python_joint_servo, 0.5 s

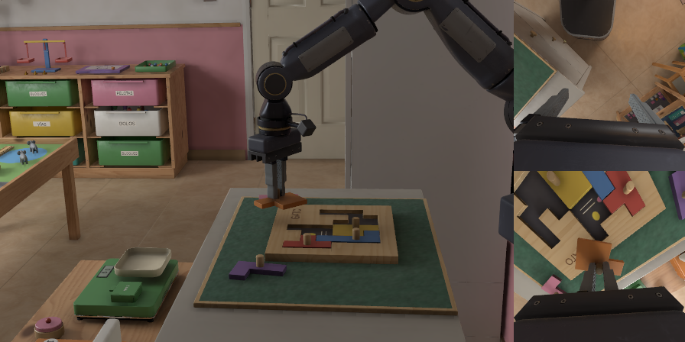R joints 26 35 -13 76 -10 58 44, 463 -514 90, 0 0 -100, 97 25 0, 12. L joints -22 17 0 95 -19 77 27, 423 138 270, 0 0 -100, 0 100 0, 110. Torso joints 497. Base. Camera 1274 641 557, -53 -80 -29, -83 56 -3
right.servo_j([0.450, 0.609, -0.230, 1.330, -0.174, 1.008, 0.773])
right.gripper.move(0.012)
left.servo_j([-0.382, 0.295, -0.005, 1.649, -0.332, 1.344, 0.477])
left.gripper.move(0.110)
torso.move(0.497)
base.move(0.000, 0.000, 0.000)

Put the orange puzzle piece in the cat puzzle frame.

right.servo_j([0.222, 0.526, -0.412, 1.605, -0.123, 0.862, 1.490])
right.gripper.move(0.000)
